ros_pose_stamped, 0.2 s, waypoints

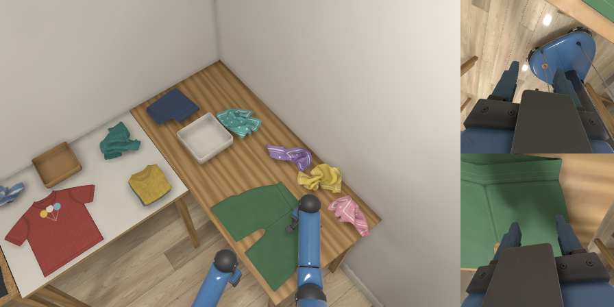R 599 -252 877, 0 0 -100, -62 -79 0, 60. L 400 43 876, 0 1 -100, -62 -79 -1, 60. Base. Camera 32 -41 2378, 52 5 -85, 1 -100 -5
right_pose: {position: {x: 0.5988, y: -0.2517, z: 0.8768}, orientation: {x: -0.945, y: 0.327, z: 0.000, w: 0.002}}
right_gripper: {position: 0.0600}
left_pose: {position: {x: 0.3999, y: 0.0428, z: 0.8764}, orientation: {x: -0.945, y: 0.326, z: 0.000, w: 0.006}}
left_gripper: {position: 0.0600}
base: {forward: 0.0000, left: 0.0000, turn_left: 0.000}

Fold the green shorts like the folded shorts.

right_pose: {position: {x: 0.6084, y: -0.2830, z: 0.8667}, orientation: {x: -0.931, y: 0.364, z: 0.000, w: 0.002}}
left_pose: {position: {x: 0.3921, y: -0.0474, z: 0.8661}, orientation: {x: -0.932, y: 0.363, z: 0.000, w: 0.000}}
base: {forward: 0.0000, left: -0.0002, turn_left: 0.001}
